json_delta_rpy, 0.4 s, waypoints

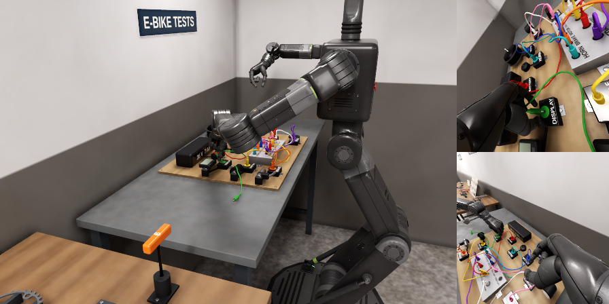R 430 -401 1113, -29 50 -82, 86 50 0, 10, tips 15 29 124, 15 65 125, 6 43 74, -10 40 66, -21 39 59. L 474 24 877, 14 6 -99, -36 93 0, 9, tips 14 -30 124, 21 -66 126, 6 -43 77, -10 -40 66, -21 -39 60. Base. Camera -79 1299 1421, 35 -87 -35, -93 -37 -2

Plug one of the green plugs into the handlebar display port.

{"right": {"position": {"x": -0.1, "y": 0.7, "z": 0.3}, "rotation": {"roll": 0.0, "pitch": -0.2, "yaw": 0.0}, "thumb": {"thumb_x": 0.2, "thumb_y": 0.0, "thumb_z": 0.0}, "index": {"index_x": -0.5, "index_y": 0.5, "index_z": 0.0}, "middle": {"middle_x": -0.1, "middle_y": 0.1, "middle_z": 0.2}, "ring": {"ring_x": -0.1, "ring_y": 0.1, "ring_z": -0.5}, "little": {"little_x": 0.5, "little_y": 0.2, "little_z": 0.0}}, "left": {"position": {"x": 1.0, "y": 0.3, "z": -0.2}, "rotation": {"roll": 0.5, "pitch": -1.4, "yaw": 0.0}, "index": {"index_x": -0.6, "index_y": -0.3, "index_z": 0.0}, "middle": {"middle_x": 0.0, "middle_y": 0.1, "middle_z": 0.2}, "ring": {"ring_x": -0.1, "ring_y": -0.1, "ring_z": -0.8}, "little": {"little_x": 0.4, "little_y": -0.1, "little_z": -0.9}}, "base": {"forward": -0.4, "left": -0.5, "turn_left": 0.0}}
